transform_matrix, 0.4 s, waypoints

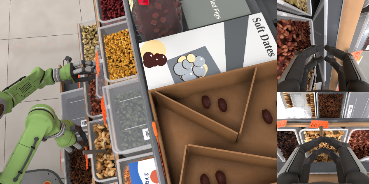R 386 87 966, 39 1 -92, -2 100 0, 0, tips 19 -4 145, 18 5 145, -18 5 147, -18 -4 146. L 476 403 960, 98 -8 20, -21 0 98, 0, tips 18 10 146, 18 -5 143, -18 -4 143, -18 11 146. Camera 449 -333 2070, 15 47 -87, 98 -17 8
right matrix: -0.922 -0.020 0.386 0.386 -0.019 1.000 0.005 0.087 -0.386 -0.003 -0.923 0.966; gripper: 0.000; thumb: 0.019 -0.004 0.145; index: 0.018 0.005 0.145; middle: -0.018 0.005 0.147; ring: -0.018 -0.004 0.146
left matrix: 0.080 -0.205 0.975 0.476 0.997 -0.004 -0.083 0.403 0.021 0.979 0.204 0.960; gripper: 0.000; thumb: 0.018 0.010 0.146; index: 0.018 -0.005 0.143; middle: -0.018 -0.004 0.143; ring: -0.018 0.011 0.146

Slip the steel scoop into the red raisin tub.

right matrix: -0.916 -0.019 0.401 0.392 -0.021 1.000 0.000 0.087 -0.401 -0.009 -0.916 0.959; thumb: 0.019 0.014 0.133; index: 0.018 -0.023 0.126; middle: -0.018 -0.026 0.125; ring: -0.018 0.026 0.124
left matrix: 0.078 -0.205 0.976 0.477 0.997 -0.006 -0.081 0.403 0.022 0.979 0.203 0.960; thumb: 0.018 0.004 0.143; index: 0.018 0.004 0.138; middle: -0.018 0.005 0.138; ring: -0.018 -0.001 0.141
